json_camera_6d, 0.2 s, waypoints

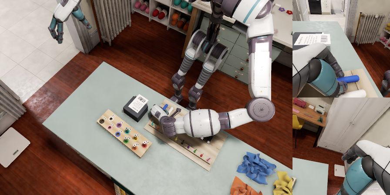R -319 -287 907, -1 48 88, -83 49 -28, 119, tips 21 -13 152, 30 130 154, 6 130 155. L 107 82 1346, 32 -1 95, 85 45 -28, 3, tips 22 -41 153, 24 -74 155, 8 -54 92. Base. Camera 1242, 1 -49 -87
{"right": {"position": [-0.319, -0.287, 0.907], "rotation": [0.560, 0.727, -0.398, -0.828, 0.488, -0.275], "gripper": 0.119, "thumb": [0.021, -0.013, 0.152], "index": [0.030, 0.130, 0.154], "middle": [0.006, 0.130, 0.155]}, "left": {"position": [0.107, 0.082, 1.346], "rotation": [0.428, -0.891, -0.152, 0.846, 0.454, -0.279], "gripper": 0.003, "thumb": [0.022, -0.041, 0.153], "index": [0.024, -0.074, 0.155], "middle": [0.008, -0.054, 0.092]}, "base": [0.000, 0.000, 0.000]}

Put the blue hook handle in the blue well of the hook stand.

{"right": {"position": [-0.319, -0.288, 0.906], "rotation": [0.560, 0.727, -0.398, -0.828, 0.488, -0.276], "gripper": 0.119, "thumb": [0.021, -0.013, 0.152], "index": [0.030, 0.130, 0.154], "middle": [0.006, 0.130, 0.155]}, "left": {"position": [0.108, 0.079, 1.341], "rotation": [0.426, -0.892, -0.149, 0.846, 0.452, -0.282], "gripper": 0.001, "thumb": [0.022, -0.049, 0.151], "index": [0.025, -0.066, 0.152], "middle": [0.008, -0.054, 0.088]}, "base": [0.000, 0.000, 0.000]}
